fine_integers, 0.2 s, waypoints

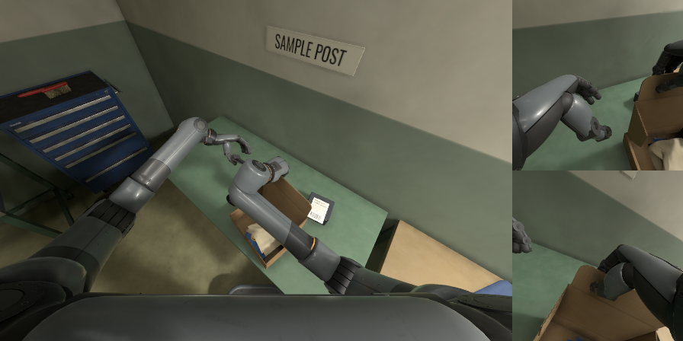R 518 -64 313, 28 -2 -96, 60 -78 19, 0, tips 17 38 123, 24 52 125, 6 53 124, -13 52 121. L 614 65 304, -30 -44 -85, -74 67 -9, 59, tips 17 -9 123, 27 -85 125, 6 -84 124, -16 -85 121. Base. Head 0 52. Camera 125 0 835, 61 0 -79, 0 -100 0
51781,-6420,31264,28344,9889,3867,0,1728,3800,12299,2394,5231,12477,560,5283,12387,-1303,5213,12054,61414,6483,30431,10416,-24249,4148,5940,1714,-873,12331,2702,-8480,12477,560,-8445,12418,-1598,-8471,12055,0,0,0,6,9085

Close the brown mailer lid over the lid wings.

51687,-6408,31283,27401,9836,4281,26,2074,5589,11606,2285,4224,12045,560,4974,12248,-1220,4623,11784,61406,6473,30414,10413,-24245,4148,5967,1703,-872,12326,2740,-8433,12477,560,-8383,12421,-1573,-8493,12055,4,-1,-1,12,9087
